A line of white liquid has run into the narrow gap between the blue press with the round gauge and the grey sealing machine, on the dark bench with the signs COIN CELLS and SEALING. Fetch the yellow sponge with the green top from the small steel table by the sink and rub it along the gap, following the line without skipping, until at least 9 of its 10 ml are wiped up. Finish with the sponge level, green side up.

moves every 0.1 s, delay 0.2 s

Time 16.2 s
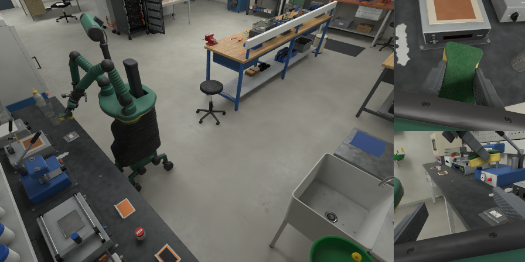C543 R230784652538509408409487461110e232705711 L231775591438574475462500592044e338681615

hold
L501499500
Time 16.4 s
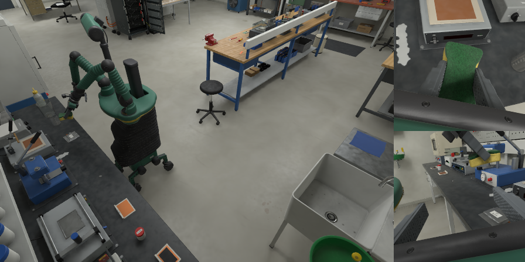C543 R231784652538509408409487461110e231705711 L231775591438574475462500592044e338681615

L502502496500499500500
L503508492500498500500
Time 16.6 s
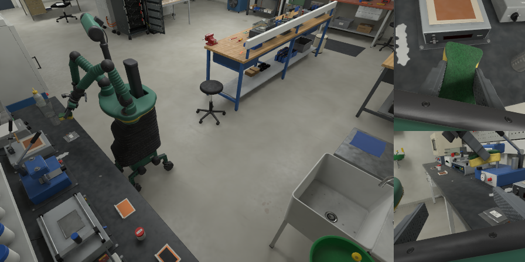C543 R230784653538509408409487461110e231705711 L231775591438575475462500592044e338681615

L503513488500498499500
L504517485501497499500
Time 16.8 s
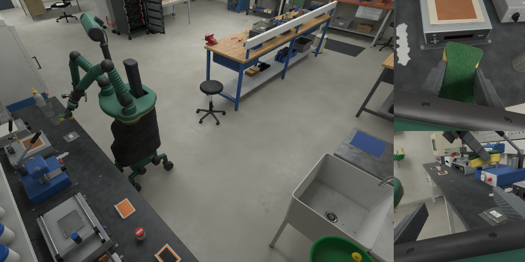C543 R230784653538509408409487461110e231705711 L231776590439575474461500592044e337681615

L504520481501496499500e485504490
L505523480501495499500e483506487
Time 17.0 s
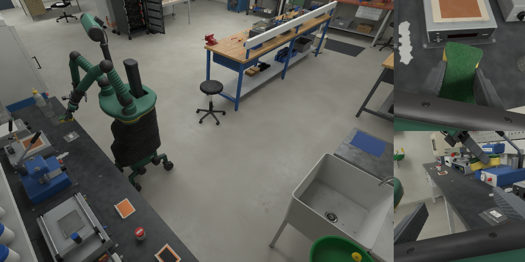C543 R230784653538509408409487461110e231705711 L231780587440575473459500591044e335681614

L506525476500494499500e481507484
L507529473501494498500e479509480
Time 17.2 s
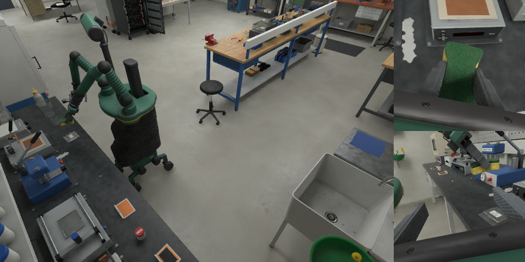C543 R230784653538509408409487461110e231705711 L232785583441576472457500590044e332682612

L508533469501493498500e478513471
L507535466501491498500e480517461
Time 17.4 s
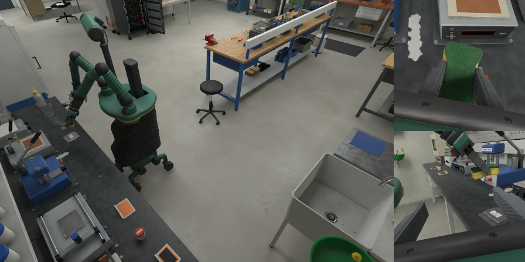C543 R230784653538509408409487461110e231705711 L233791578444577470453500588044e328684609

L506533465501491498500e484520455
L505530466502491498500e489523452
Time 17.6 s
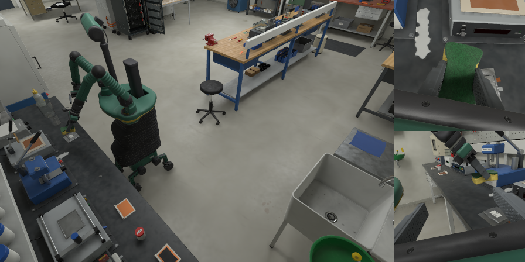C543 R230784653538509408409487461110e231705711 L234798571447578467448500585044e324686603

L504525468502491498500e493525452
L503520472502491499500e497525457
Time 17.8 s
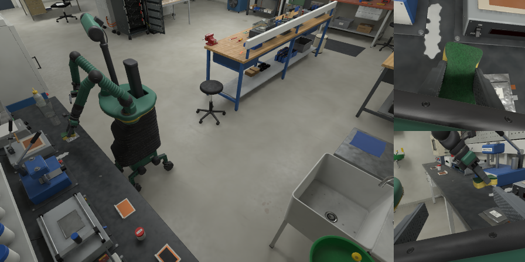C543 R230784653538509408409487461110e231705711 L235805564451580465442501582044e320690594

L502515476501492499500e499523466
L501510482501494499500e499518476
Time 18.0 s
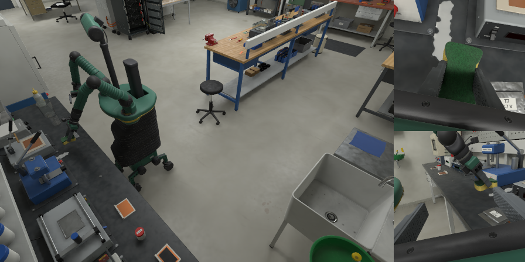C543 R230784653538509408409487461110e231705711 L235811557455581463437500578044e318696584

L501505488500496500500e500511485
L502501495500498500500e500505493
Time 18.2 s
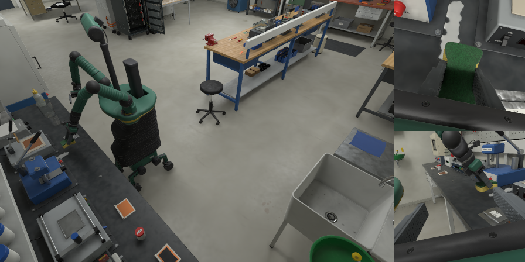C543 R230784652538509408409487461110e231705711 L235814552457582461433500574044e318700576

hold
hold
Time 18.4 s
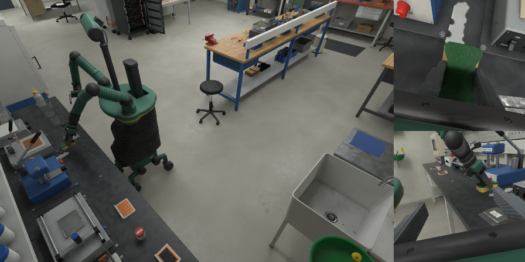C543 R230784653538509408409487461110e231705711 L235815550458582460431500572044e318703573

L501498500
hold
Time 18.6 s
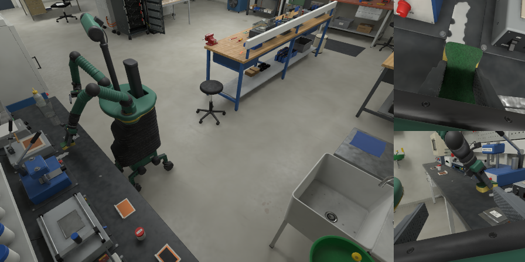C543 R230784653538509408409487461110e231705711 L235815550459582460431500572044e318703572

L500502499
L499512497
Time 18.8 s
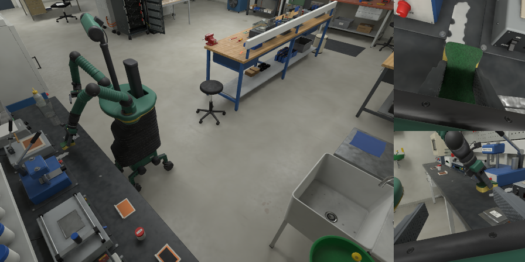C543 R230784653538509408409487461110e231705711 L235815550459582460431500572044e318703572

L497521494
L496524493
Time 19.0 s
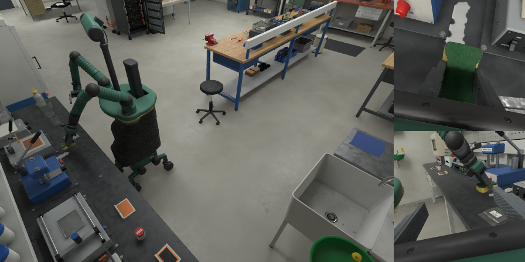C543 R230784653538509408409487461110e231705711 L235817550459582460431500572044e317705571

L496523494
L497519496
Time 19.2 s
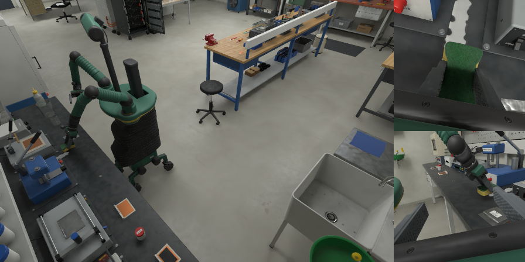C543 R230784653538509408409487461110e231705711 L234822549459582461431500572044e316707570

L496514495
L491507489
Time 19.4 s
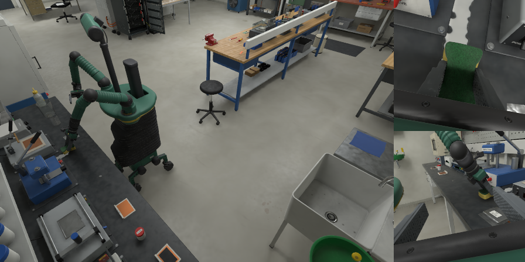C543 R230784653538509408409487461110e231705711 L233827548459582461431500572044e313711568

L485502483
L481501480
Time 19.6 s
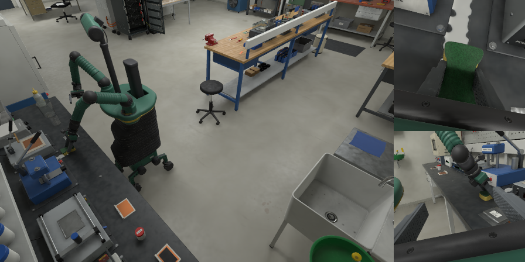C543 R230784653538509408409487461110e231705711 L232829546459582460431500572044e312714566

L480500479
L480500480
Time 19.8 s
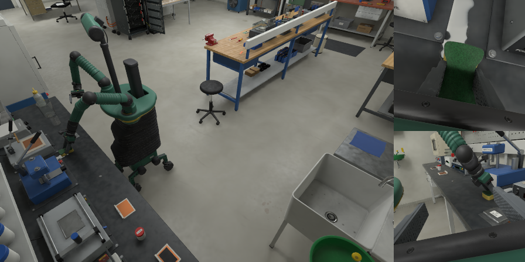C543 R231784653538509408409486461110e231705711 L228829543459582460431500572044e310716566

L480500480
L481500480
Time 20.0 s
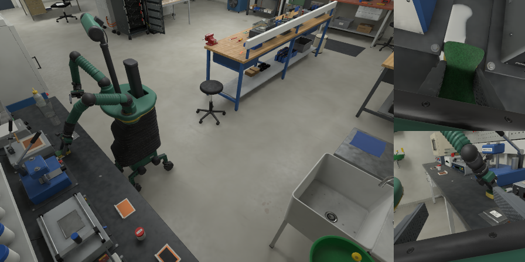C543 R230784653538509408409487461110e231705711 L223829539459582460431500572044e309718565

L481500479
L481500479
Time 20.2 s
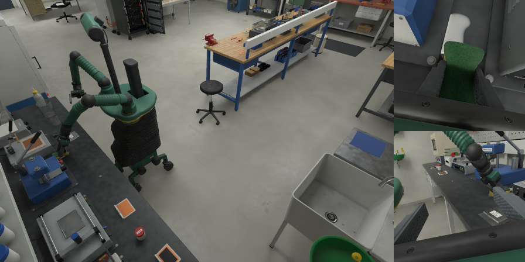C543 R230784653538509408409487461110e231705711 L219829535459582460431500572044e307721565

L480500479
L480499480
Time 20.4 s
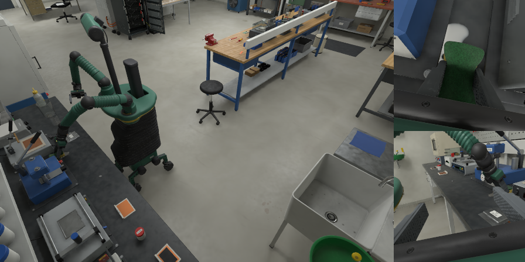C543 R230784653538509408409487461110e231705711 L215829531459582461431500572044e305725564

L480499480
L482500480
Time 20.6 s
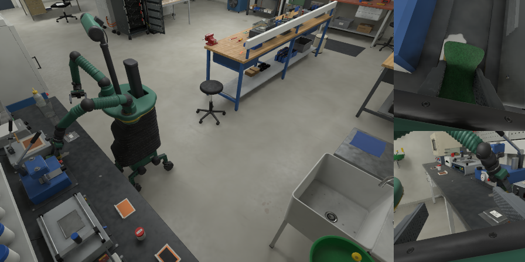C543 R230784653538509408409487461110e231705711 L211829527459582461431500572044e304729563

L484500481
L485500482
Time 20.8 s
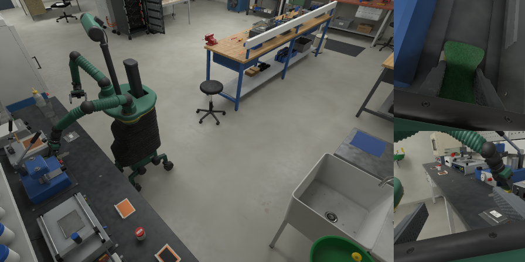C543 R230784653538509408409487461110e231705711 L207829523459582461431500572044e302733562

L486500482
L486500482
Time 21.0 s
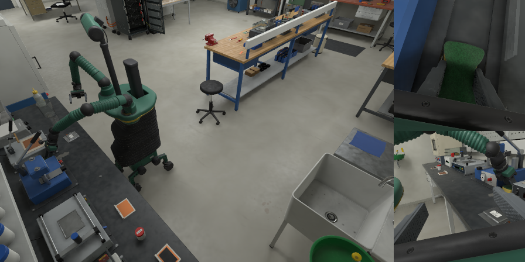C543 R230784653538509408409487461110e231705711 L203829519459582461431500572044e300738562

L491500486
L503500500
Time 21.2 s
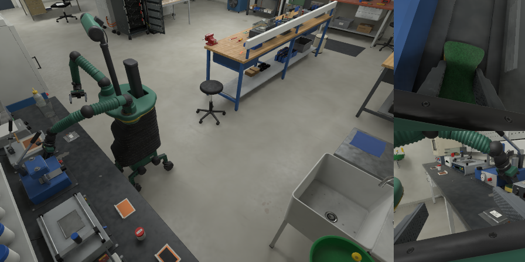C543 R230784653538509408409487461110e231705711 L200829515459582461431500572044e299743562

L516500513
L523500520
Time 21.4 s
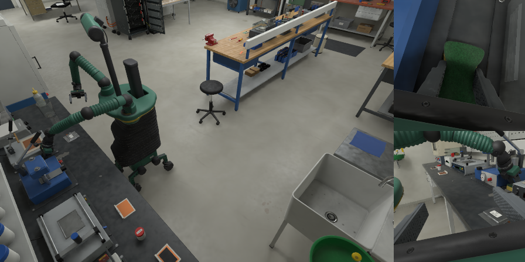C543 R230784653538509408409487461110e231705711 L199829513459582461431500572044e297747563

L525500522
L524500522
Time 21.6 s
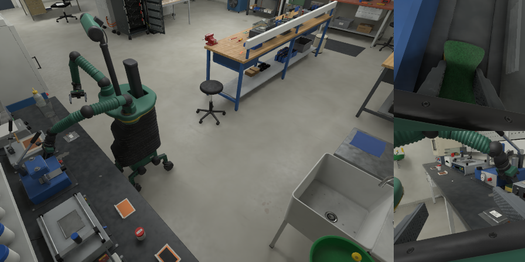C543 R230784653538509408409487461110e231705711 L202829516459582460431500572044e299742562

L524500522
L524500522
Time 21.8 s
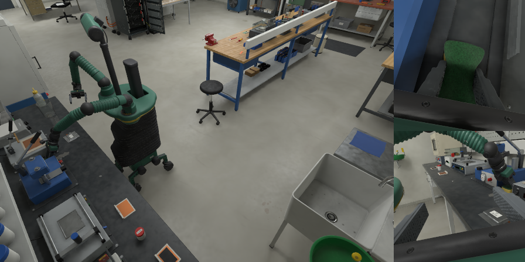C543 R230784653538509408409487461110e231705711 L207829521458581460431500572044e301736562

L524500521
L525500522
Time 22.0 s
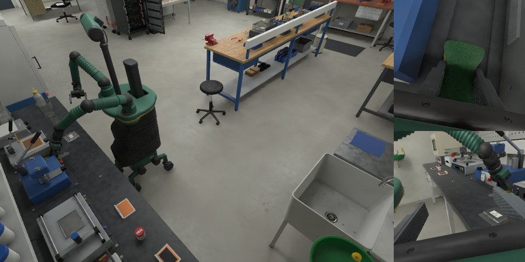C543 R230784653538509408409487461110e231705711 L211829525458581460431500572044e303730562

L525500522
L524500522
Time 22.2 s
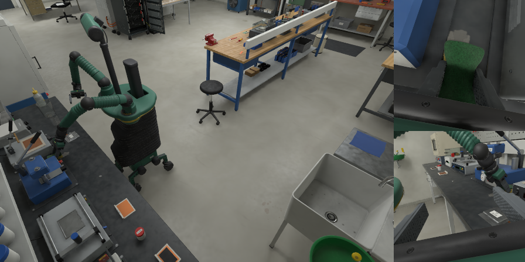C543 R230784653538509408409487461110e231705711 L216829529458581460431500572044e305726564

L524501521
L524500522
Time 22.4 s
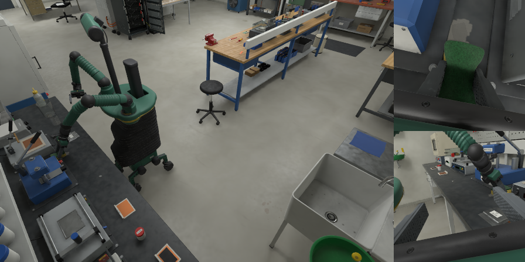C543 R230784653538509408409487461110e231705711 L220829534458581460431500572044e306722565

L525500521
L526500519
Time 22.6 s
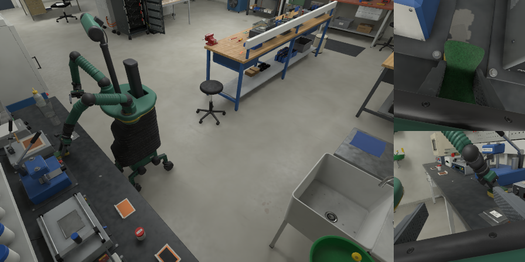C543 R230784653538509408409487461110e231705711 L225829538458581460431500572044e308719566

L527500517
L526500518
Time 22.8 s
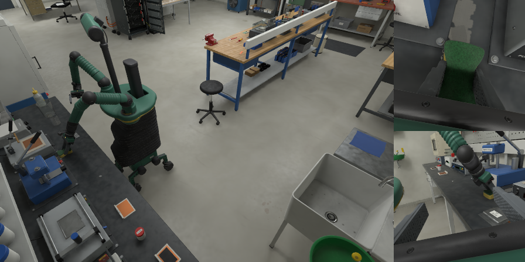C543 R230784653538509408409487461110e231705711 L229829542458582460431500572044e310716566

L525500520
L525500521
